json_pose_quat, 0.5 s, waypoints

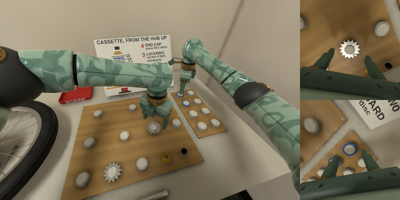R 651 -320 63, 0 1 -100, 87 -50 0, 60. L 470 -107 65, 1 2 -100, -73 -68 -2, 82. Base. Head -14 43. Camera 205 -21 442, 71 -18 -68, -25 -97 0
{"right": {"position": [0.651, -0.320, 0.063], "rotation": [0.005, -0.865, -0.501, -0.004], "gripper": 0.060}, "left": {"position": [0.470, -0.107, 0.065], "rotation": [0.009, -0.916, 0.401, -0.001], "gripper": 0.082}, "base": [0.000, 0.000, 0.000], "head": [-0.248, 0.751]}

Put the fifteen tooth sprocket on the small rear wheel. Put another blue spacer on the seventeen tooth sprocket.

{"right": {"position": [0.651, -0.321, 0.026], "rotation": [0.004, -0.865, -0.501, -0.005]}, "left": {"position": [0.470, -0.106, 0.023], "rotation": [0.005, -0.921, 0.390, -0.002]}}
